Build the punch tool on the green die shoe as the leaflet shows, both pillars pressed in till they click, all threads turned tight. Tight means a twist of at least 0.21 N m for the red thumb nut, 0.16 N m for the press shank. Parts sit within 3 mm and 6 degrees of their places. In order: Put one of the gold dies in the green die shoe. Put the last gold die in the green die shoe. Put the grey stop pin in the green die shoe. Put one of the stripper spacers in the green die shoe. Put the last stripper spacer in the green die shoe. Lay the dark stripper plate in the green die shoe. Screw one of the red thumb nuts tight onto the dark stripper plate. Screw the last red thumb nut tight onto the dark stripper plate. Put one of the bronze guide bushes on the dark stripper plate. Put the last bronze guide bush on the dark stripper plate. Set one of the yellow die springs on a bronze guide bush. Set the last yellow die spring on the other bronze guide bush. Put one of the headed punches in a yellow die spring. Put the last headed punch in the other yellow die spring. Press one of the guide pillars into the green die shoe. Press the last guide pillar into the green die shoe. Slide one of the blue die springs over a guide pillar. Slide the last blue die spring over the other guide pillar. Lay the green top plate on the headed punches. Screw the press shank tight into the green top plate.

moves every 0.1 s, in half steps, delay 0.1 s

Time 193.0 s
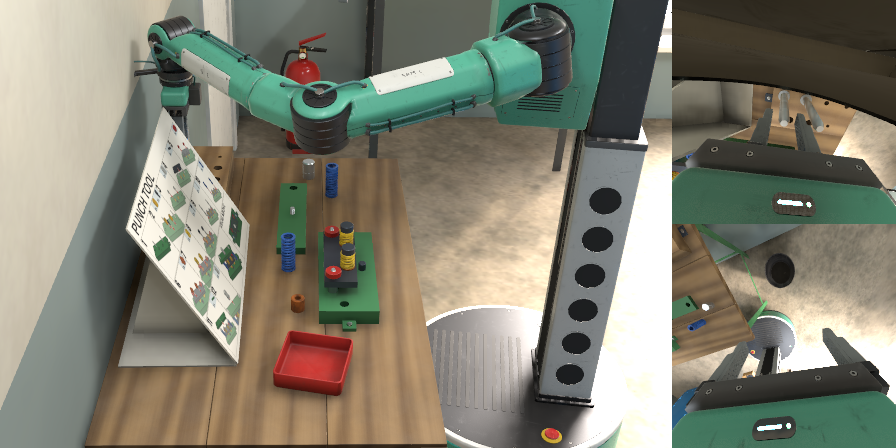C532 R510658754500600500515500599110e565617826 L426703649500600500499500600034e497659589

L502534499
L503520498
hold
hold
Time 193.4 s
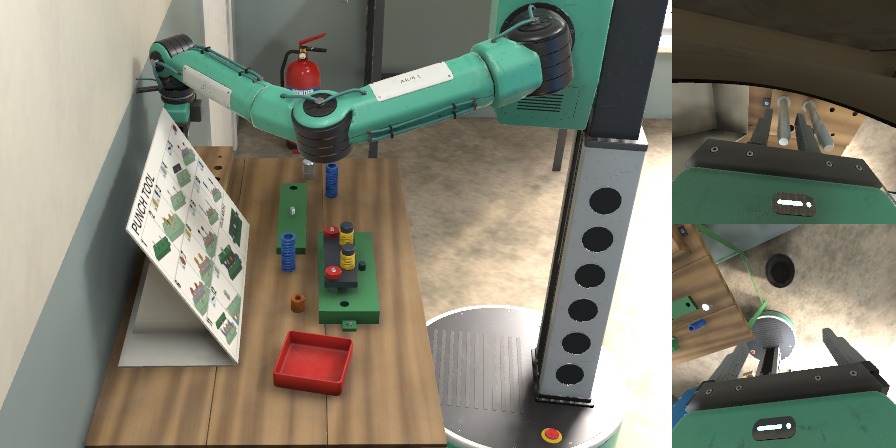C532 R509658754500600500515500599110e565617826 L426711649500600500499500600034e498662589

L503498500500500500466
hold
L502498499
hold
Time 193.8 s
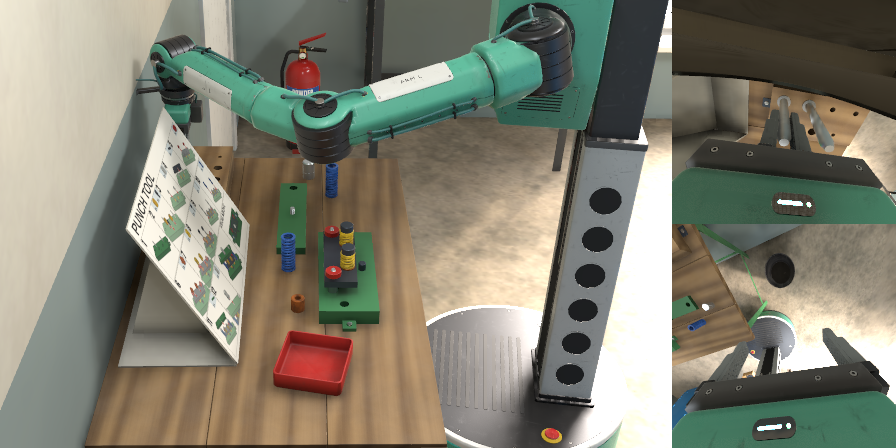C532 R510658754500600500515500599110e565617826 L426711649500600500499500600015e498663589

hold
L502498499
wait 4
L500498497
hold
hold
L503478498
L508454497
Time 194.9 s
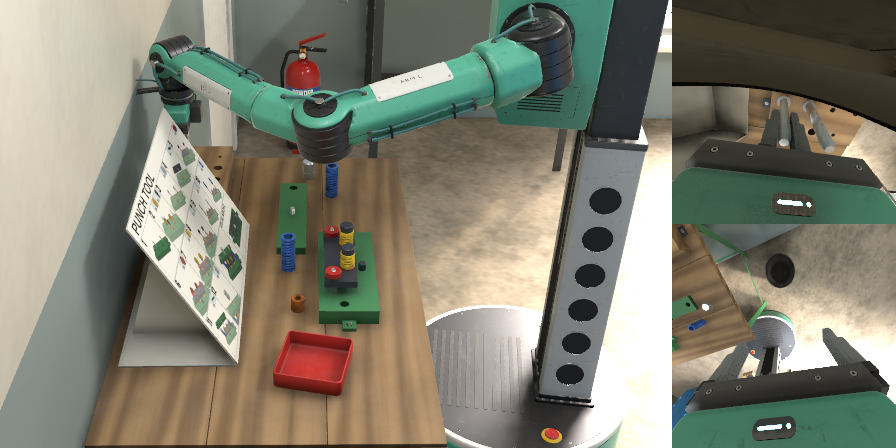C532 R510658754500600500515500599110e565617826 L426711649500600500499500600015e498663589

L528434494
L555432487
L577440466e522484432
L588458447
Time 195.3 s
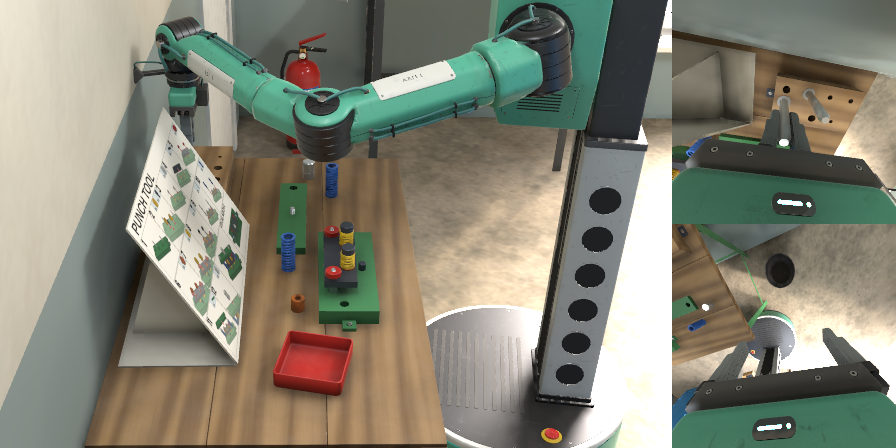C532 R509658754500600499515500599110e565617826 L431700647500600500499500600015e499659584

L589470432
L588478425
L584480418
L581478415
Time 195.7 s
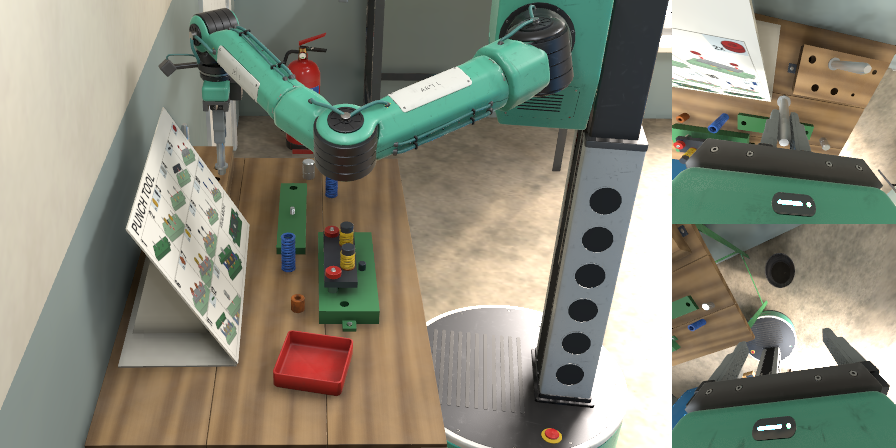C532 R510658754500600499515500599110e565617826 L447693637499600500499500600015e508659564

L577478413
L575478412
L573478411e574478422
L574478408e581474425
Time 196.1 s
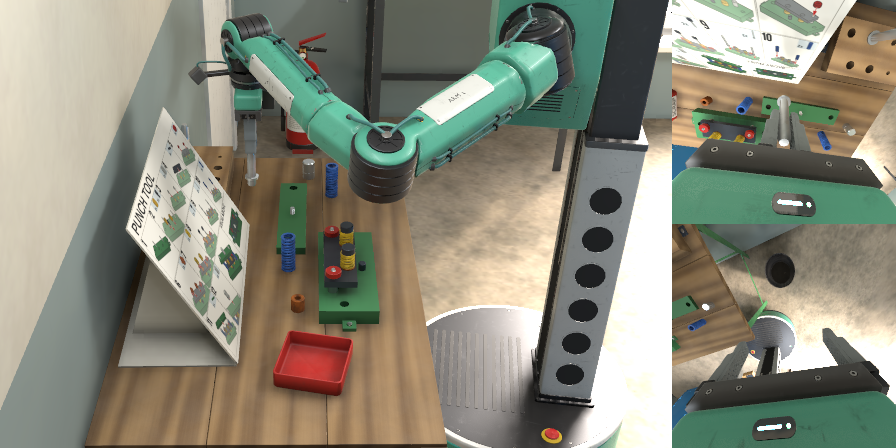C532 R510658754500600499515500599110e565617826 L465689617499600500499500600015e522657546

L571482408e590472426
L570484406
L568486407
L567492408
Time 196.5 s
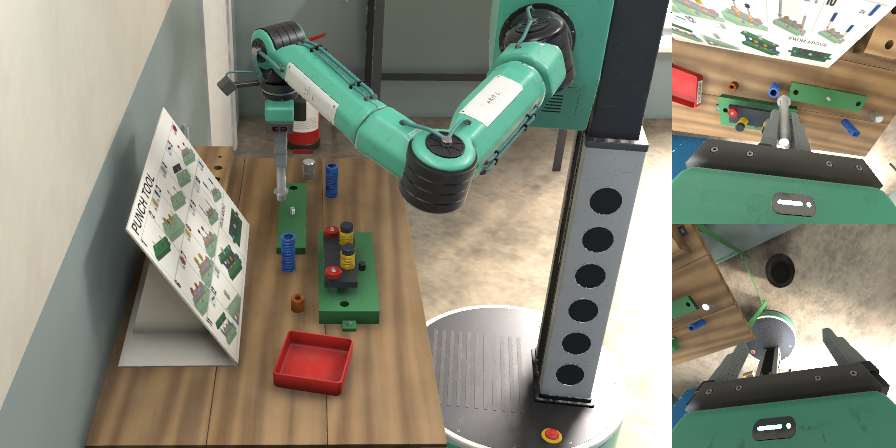C532 R510658754500600500515500599110e565617826 L478686600500600500499500600015e542651530

L567500406
L565508407
L562520409
L560534413
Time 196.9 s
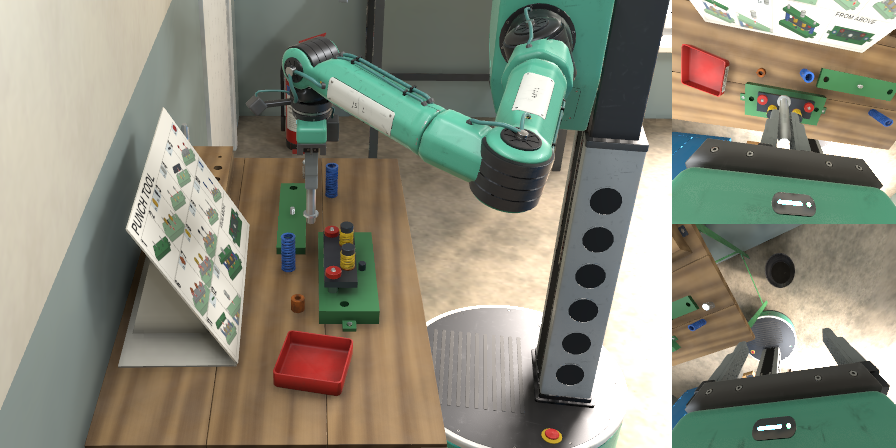C532 R510658754500600500515500599110e565617826 L493686577500600500499500600015e566643520

L553554424
L546570434
L531578455
L518576474
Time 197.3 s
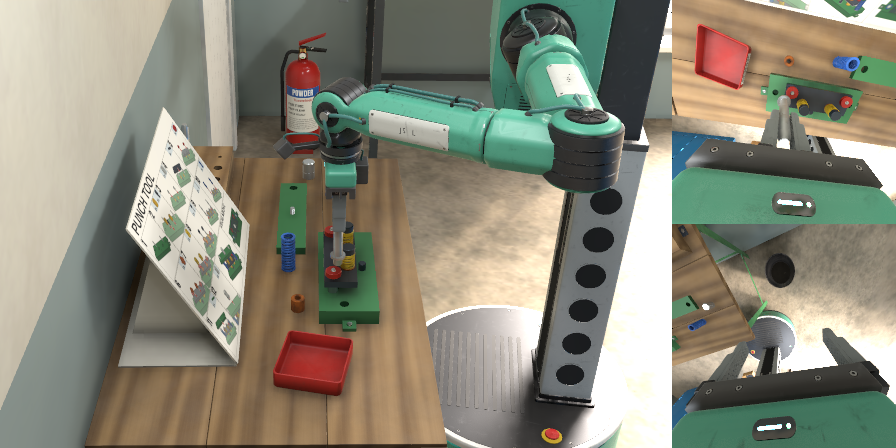C532 R510658754500600500515500599110e565617826 L504698560500600500499500600015e586634517

L509558488
L505534496
L503514500
hold
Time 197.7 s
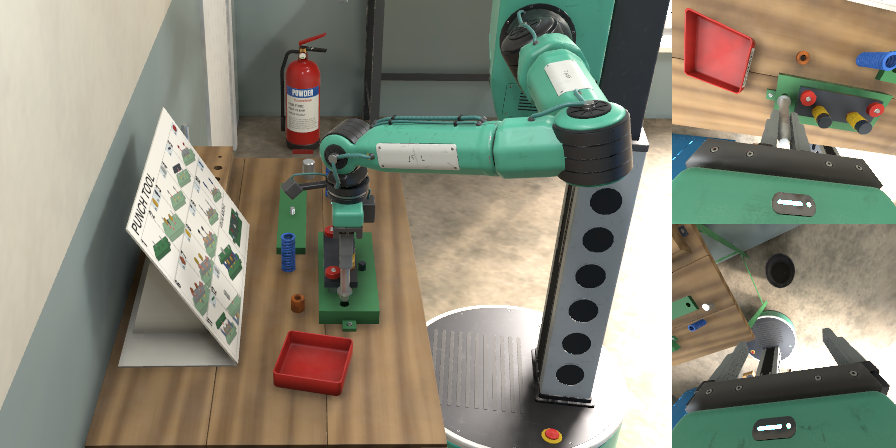C532 R509658754500600500515500599110e565617826 L506710557500600500499500600015e588632517

L502496503
hold
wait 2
L502496503
hold
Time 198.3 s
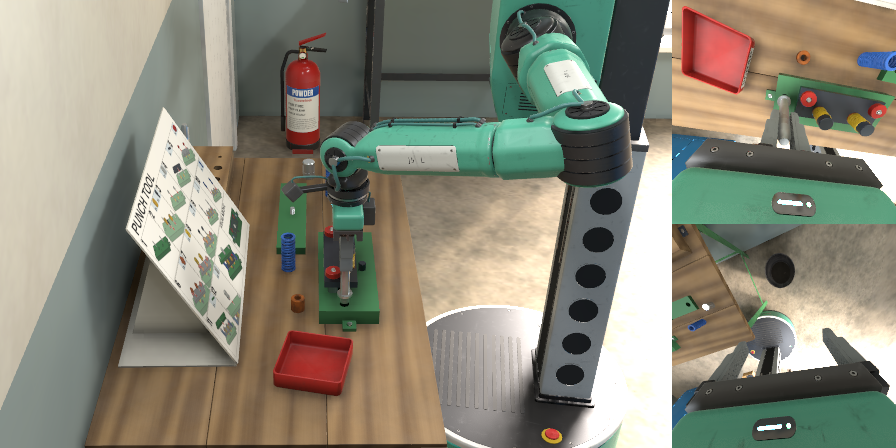C532 R509658754500600500515500599110e565617826 L506711557500600500499500600015e588632517

L502496503
hold
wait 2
L501502502
L500508500
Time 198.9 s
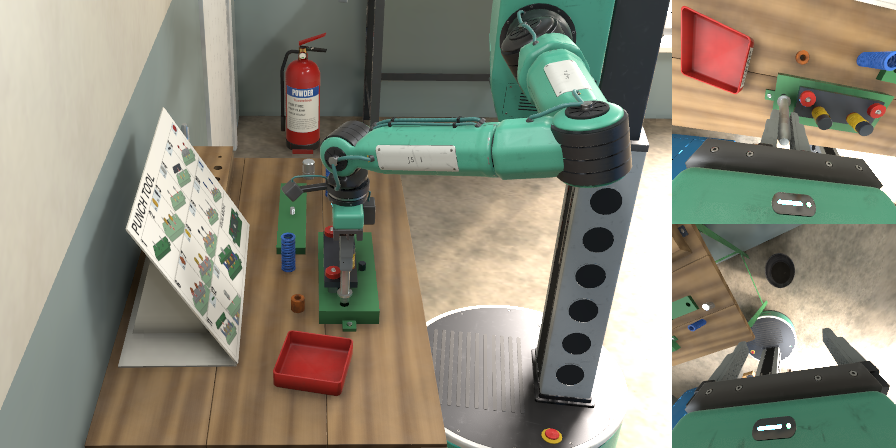C532 R509658754500600500515500599110e565617826 L506711557500600500499500600015e587632517

L502510499
L503510500
L503514500
L501520502500500500500
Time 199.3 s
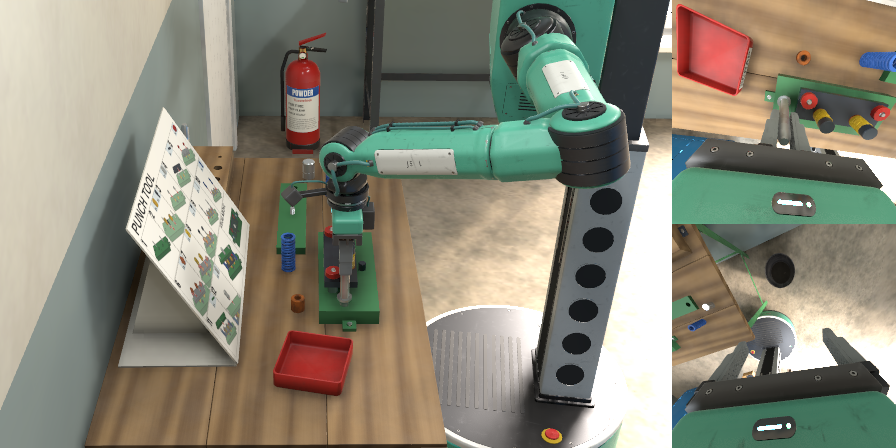C532 R509658754500600500515500599110e565617826 L506714557500600500499500600015e587633517

L501518502
L501516502
L501518502
L501524502
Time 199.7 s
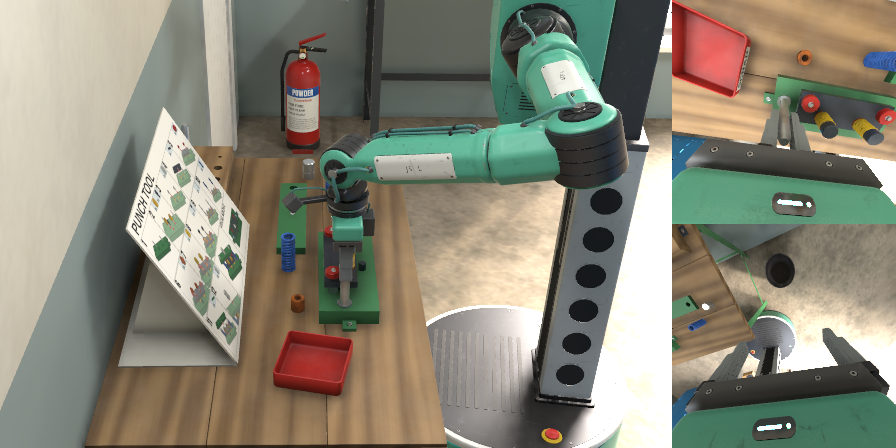C532 R510658754500600500515500599110e565617826 L506717557500600500499500600015e586633517

hold
hold
L503516500
L503508500
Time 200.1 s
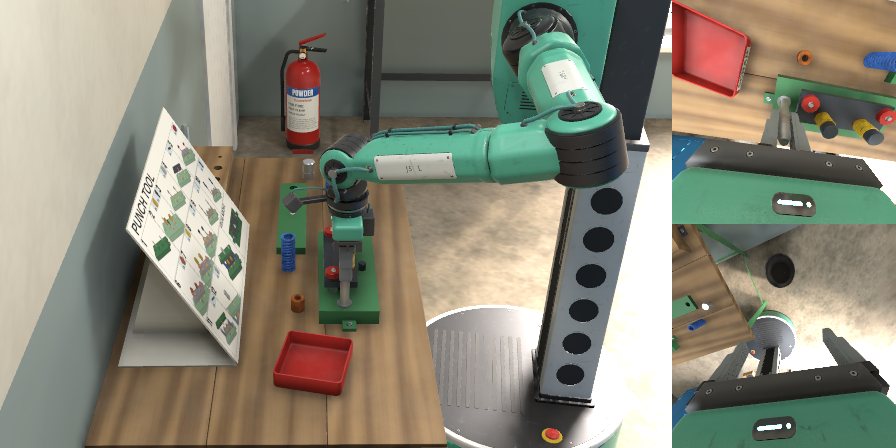C532 R510658754500600499515501599110e565617826 L506717557500600500499500600015e585633517

L501500502
L501494502
L501492502
hold
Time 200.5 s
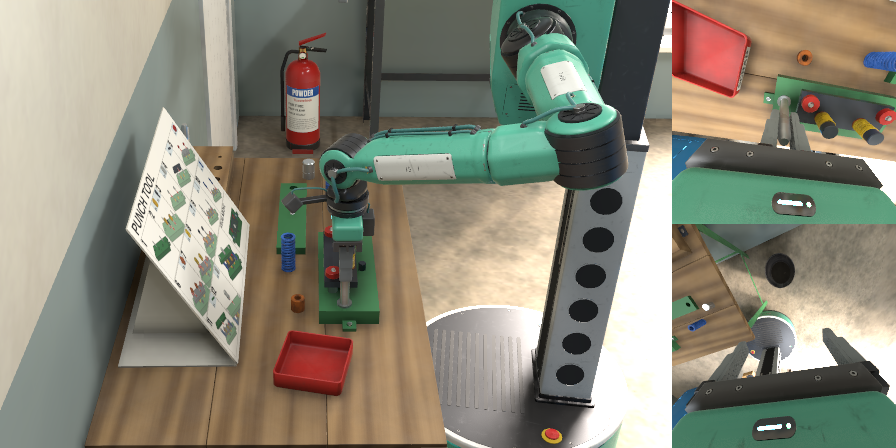C532 R509658754500600500515500599110e565617826 L506717557500600500499500600015e586633517

hold
L501492502500500500511
hold
hold
L503498500
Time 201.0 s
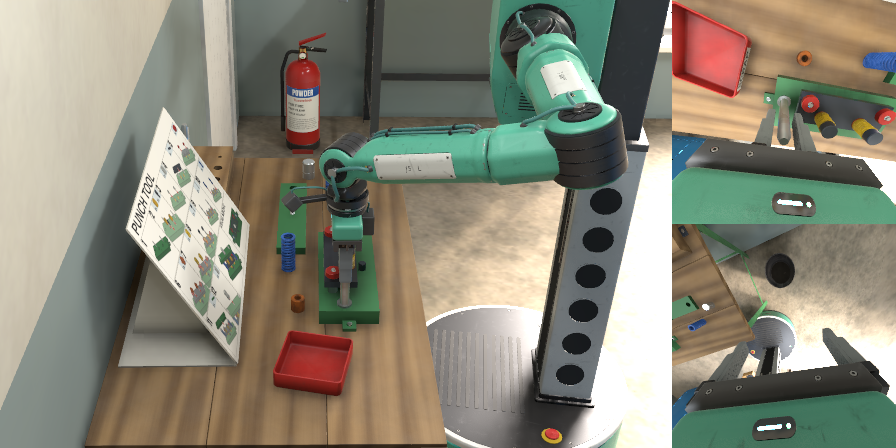C532 R509658754500600500515500599110e565617826 L506716557500600500499500600026e586633517

L503490500
L503470500
L501442502
L502416503
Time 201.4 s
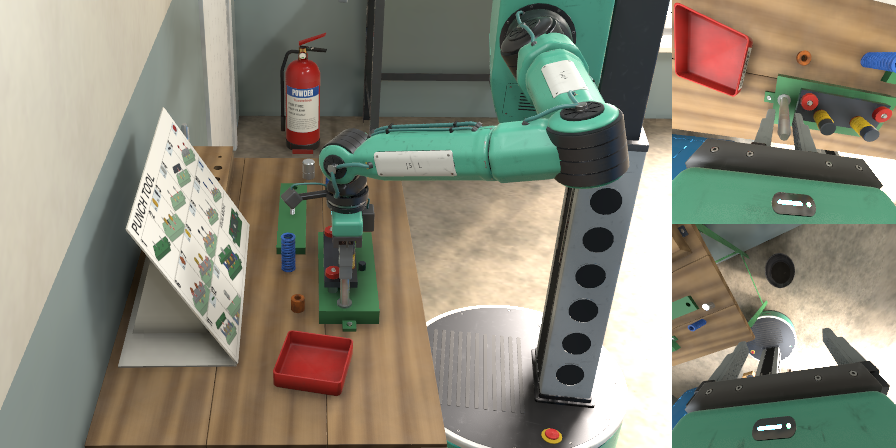C532 R509658753500600500515500599110e565617826 L506713557501600500499500600026e587632517

L495400514
L481402529
L464418549500500500506
L450438567
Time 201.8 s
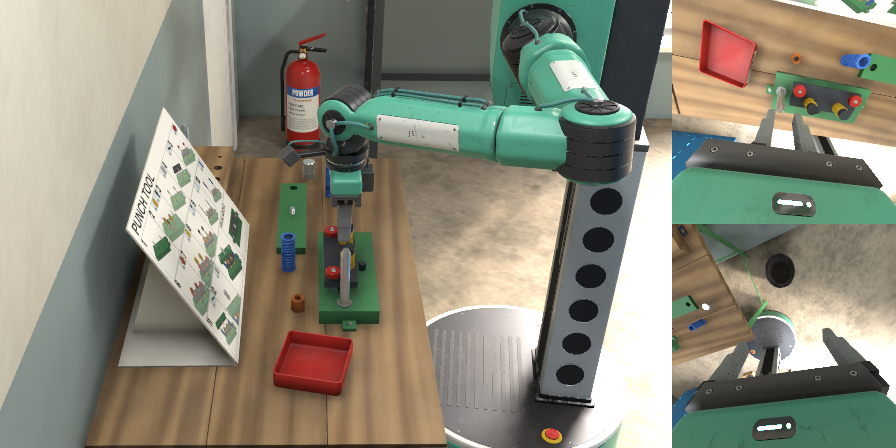C532 R510658754500600500515500599110e565617826 L505697558500600500498500600026e587632517

L441458578
L437470584e379554525
L437482589e379546535
L435490588e382542545
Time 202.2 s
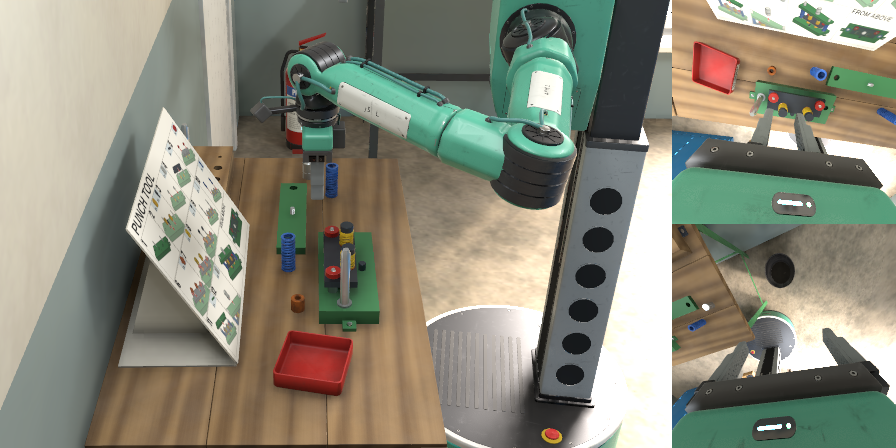C532 R509658754500600500515500599110e565617826 L492684575501600500498500600032e566643520

L437496589e385540553
L437502586e394530556
L437504586e399528562
L436504585
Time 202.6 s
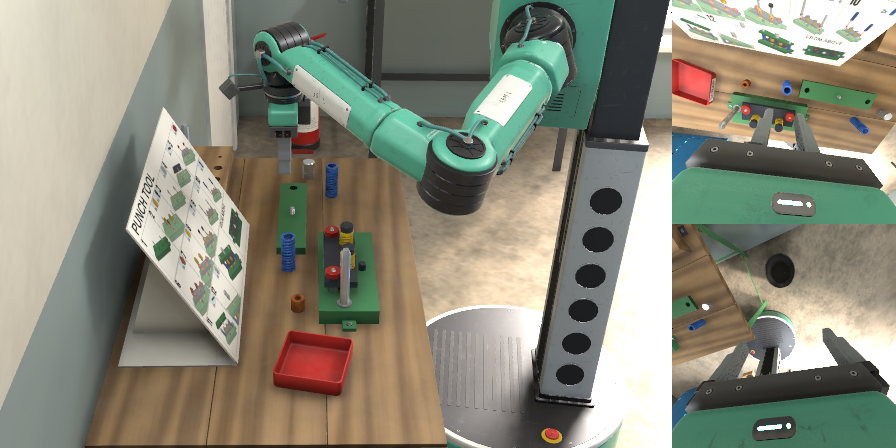C532 R510658754500600500515500599110e565617826 L478684593501600500498500600032e543651530

L437508586
L437512586e420506569
L437514586e425492570
L437510586e430496574
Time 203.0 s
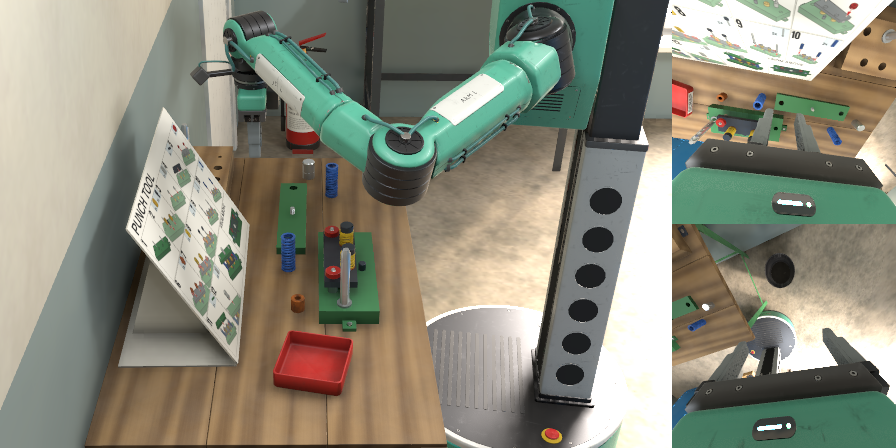C532 R509658754500600500515500599110e565617826 L464686612501600500498500600032e524654544

L436510585e432502583
L436512585
L436514585
L436512585
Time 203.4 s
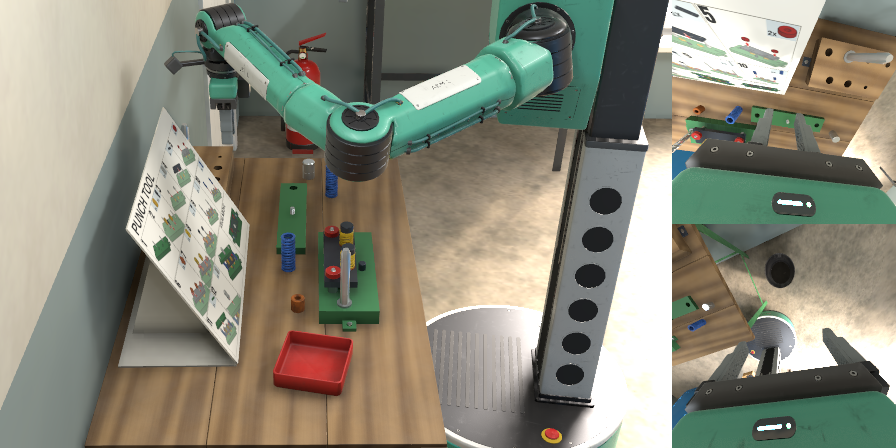C532 R510658754500600500515500599110e565617826 L450688630501600500498500600032e510654561

L436512585
L437512584
L441512578
L446510572
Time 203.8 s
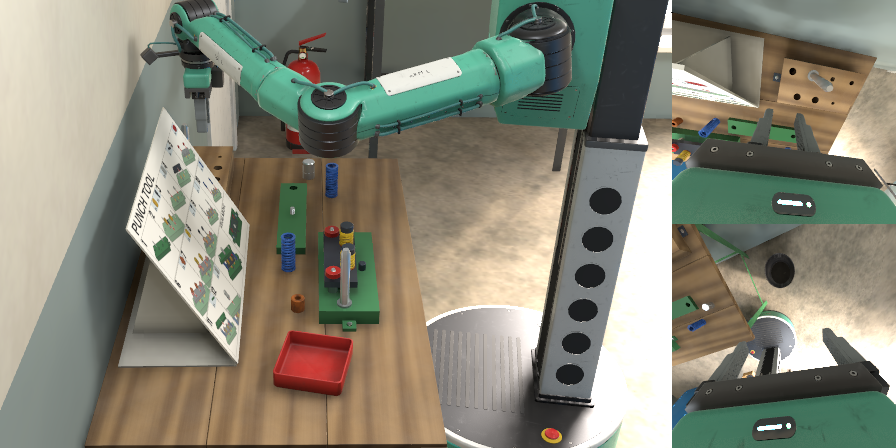C532 R509658754500600500515500599110e565617826 L436691648501600499498501600032e499654581

L459506555
L472504533
L486502515
L495500504
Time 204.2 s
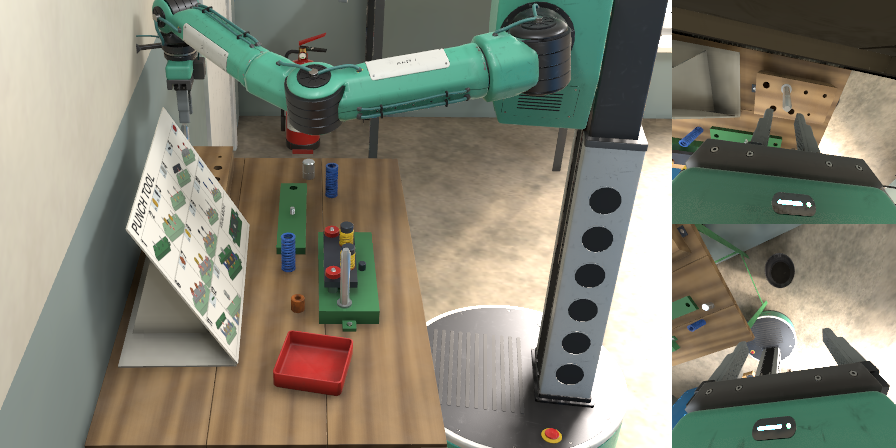C532 R509658754500600499515500599110e565617826 L427693661501600499498501600032e494653598

hold
L502498496501500502500
hold
hold
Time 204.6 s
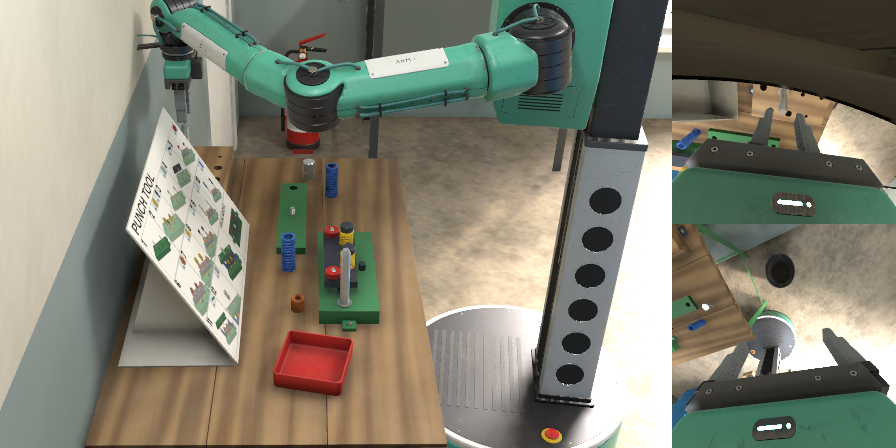C532 R510658754500600500515500599110e565617826 L426693661500600500499500600032e494653599

L502514499
L503528498
L503540498e501516504
L502544499e502516503
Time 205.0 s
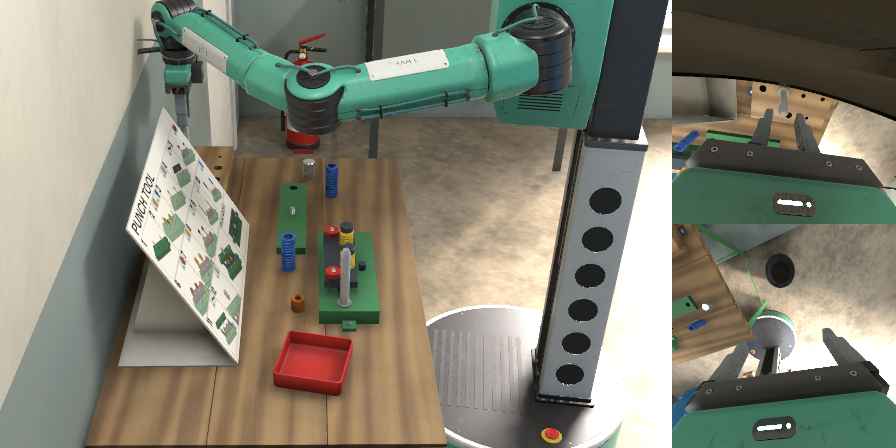C532 R510658754500600499515500599110e565617826 L426696661500600500499500600032e494655598

L502550499e502520506
L503548498
L503538498
L502524499
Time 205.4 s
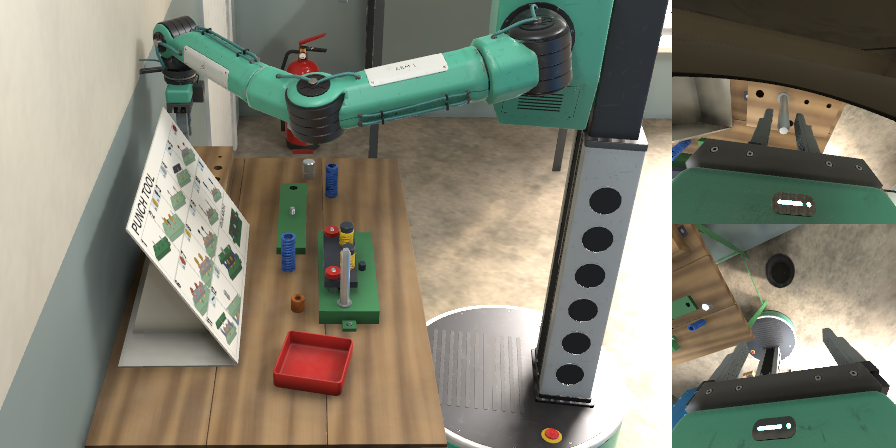C532 R510658754500600499515500599110e565617826 L426707661500600500499500600032e495659598

L502514499
hold
hold
L503496498500500500468
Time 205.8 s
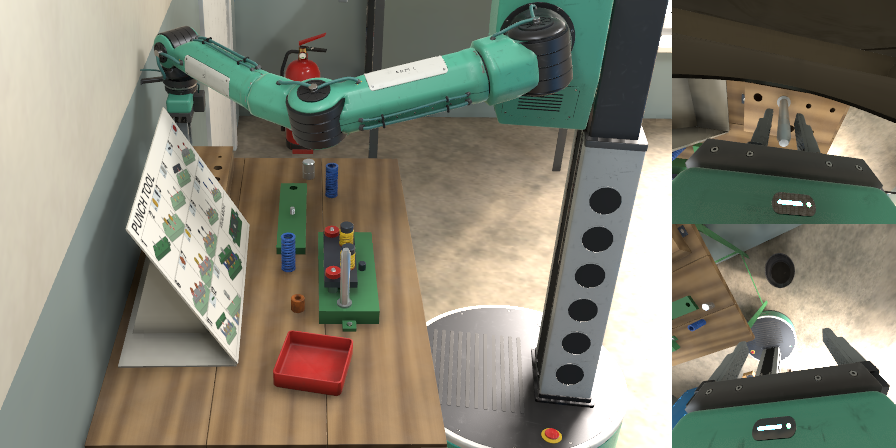C532 R510658754500600499515500599110e565617826 L426711661500600500499500600032e495660598

hold
hold
L502498499
hold
hold
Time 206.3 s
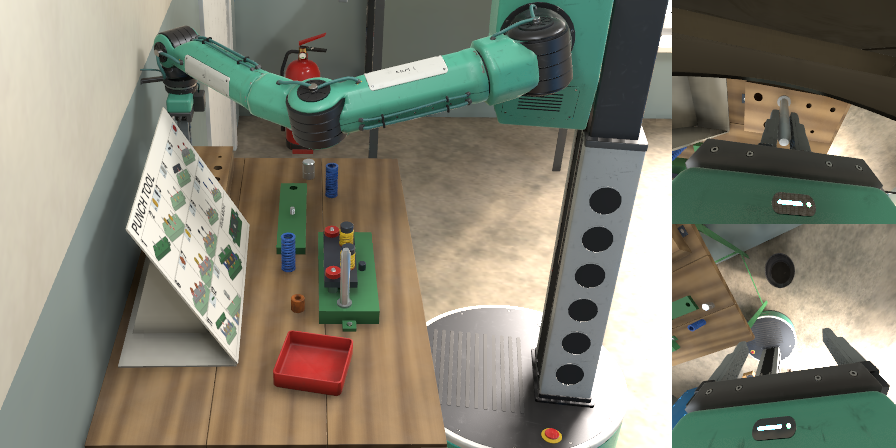C532 R510658754500600500515500599110e565617826 L426711661500600500499500600015e495660598

hold
hold
L502498496
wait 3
L502480499
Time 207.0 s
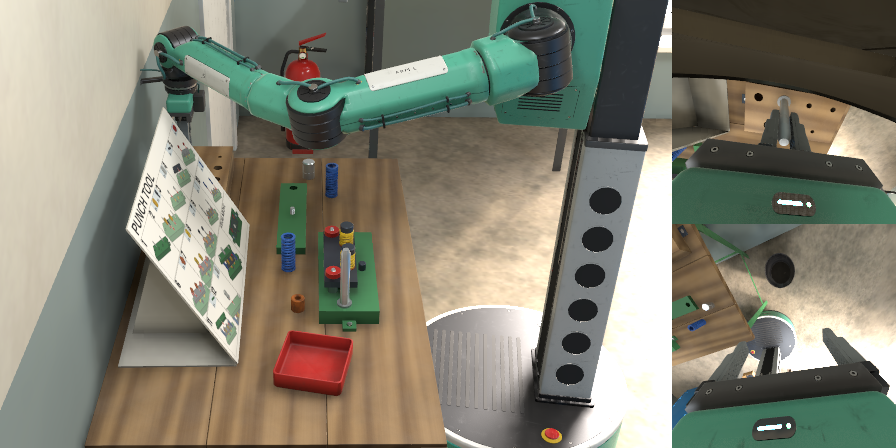C532 R510658754500600499515500599110e565617826 L426711661500600500499500600015e496660598

L505460496
L520444487
L540446473
L565462457
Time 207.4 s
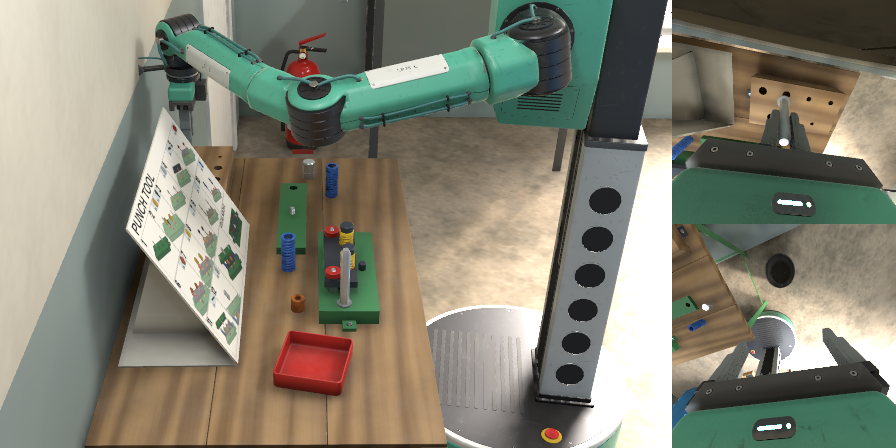C532 R509658754500600499515501599110e565617826 L428703659500600500499500600015e496658596

L584482445e529508411
L592500439e537512405
L594508438e542514409
L595510440
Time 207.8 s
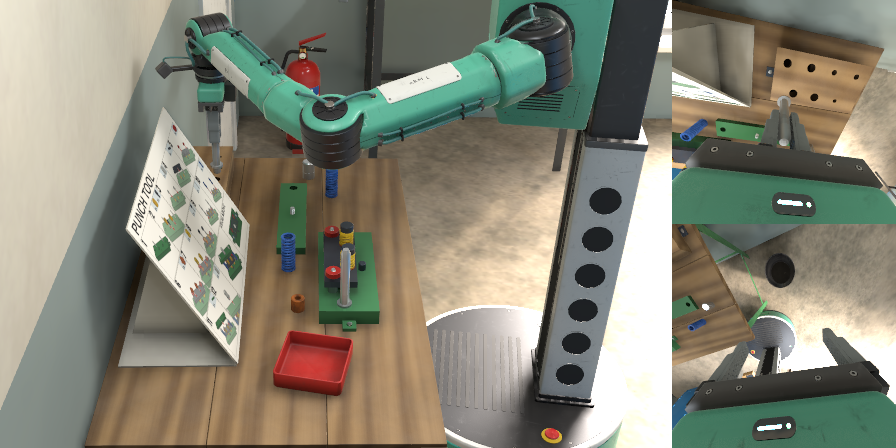C532 R510658754500600499515500599110e565617826 L445700648499600500499500600015e501659578

L593510441
L593510441
L593510441
L593512441
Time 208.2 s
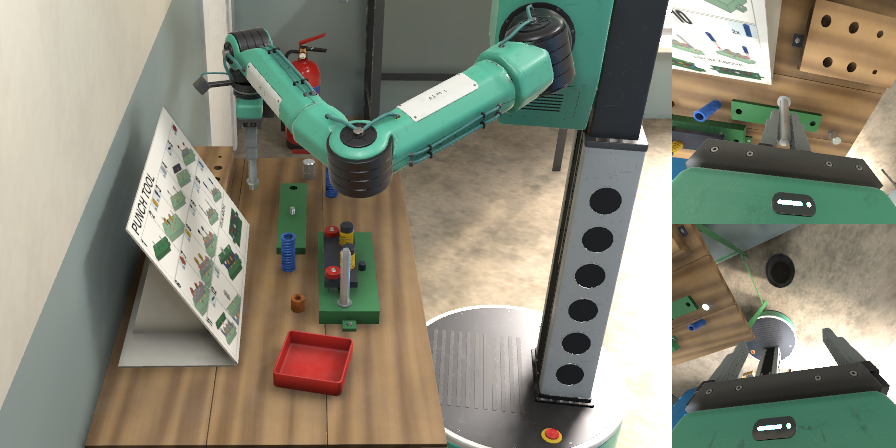C532 R510658754500600499515500599110e565617826 L464703636499600500499500600015e512662559

L593510441e562494429
L593510441e566488431
L594510443e570486433
L594510443e575486437
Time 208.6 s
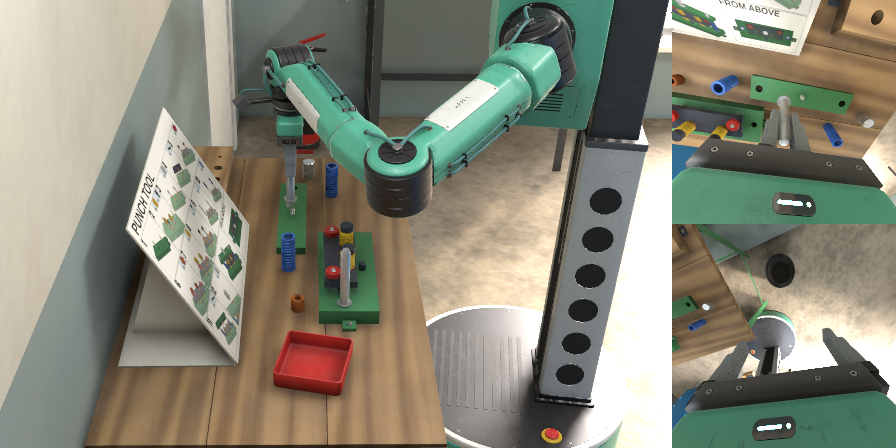C532 R510658754500600499515500599110e565617826 L481705625499600500499500600015e526661544

L592510442e579480439
L582512447e577476446
L569514456e565478460
L547516473
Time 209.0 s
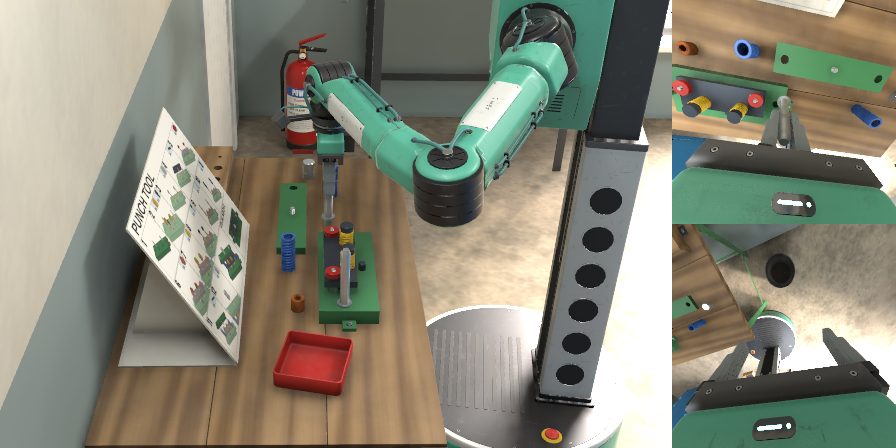C532 R510658754500600500515500599110e565617826 L501708612499600500499500600015e543656530

L523516488
L509510496
hold
hold
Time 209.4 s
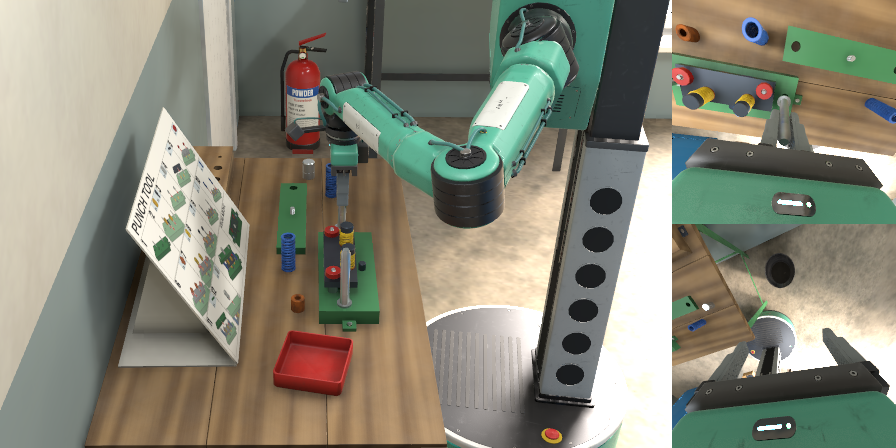C532 R509658754500600500515500599110e565617826 L506711609500600500499500600015e550655527

hold
hold
L501498502
hold
L501498502
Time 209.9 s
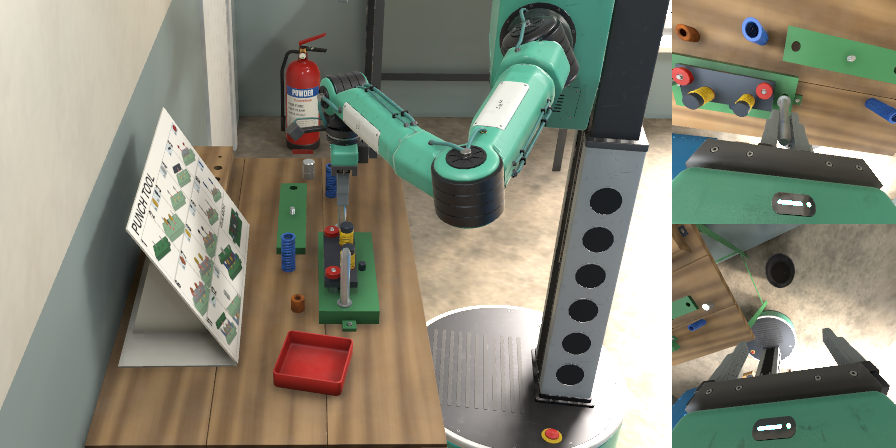C532 R510658754500600500515500599110e565617826 L506711609500600500499500600015e550655527

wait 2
L501502502
L502508503
L501512502
L503512500
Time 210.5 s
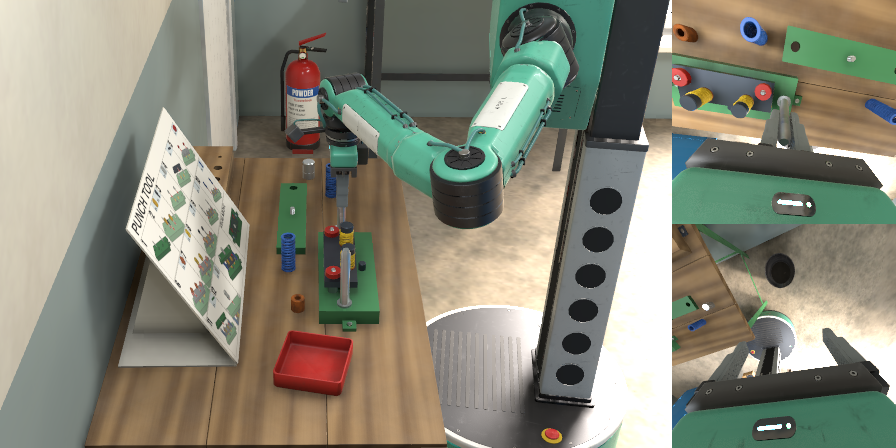C532 R510658754500600500515500599110e565617826 L506712610500600500499500600015e549655527

L503516500
L503520500
L503518500
L503516500
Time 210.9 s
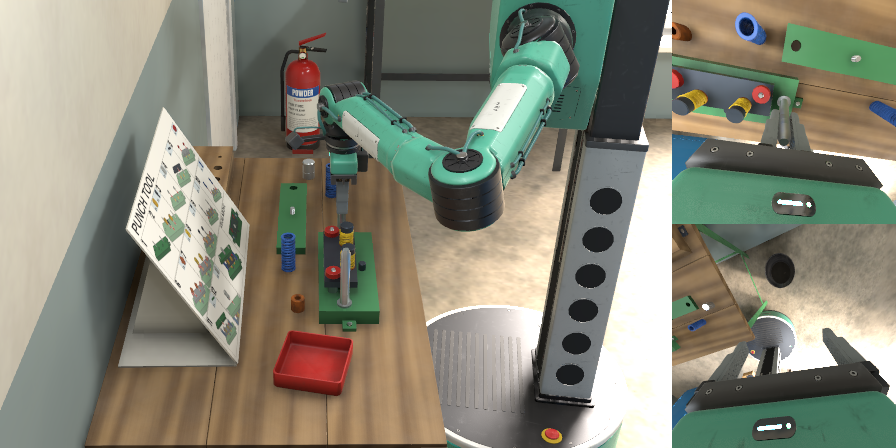C532 R510658754500600500515500599110e565617826 L506716610500600500499500600015e549656527

L500522500
L500526500
L502528499
hold
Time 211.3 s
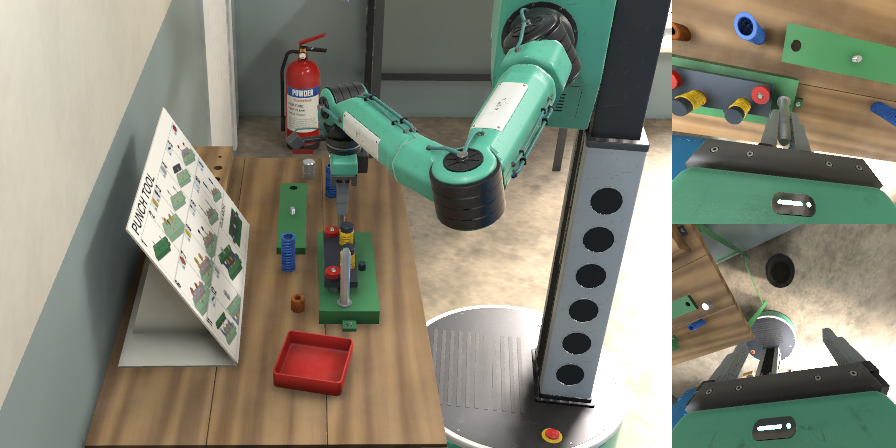C532 R510658754500600499515501599110e565617826 L506717610500600500499500600015e549657527

L503526500500500500500
hold
L503524500
L503518500
L503510500
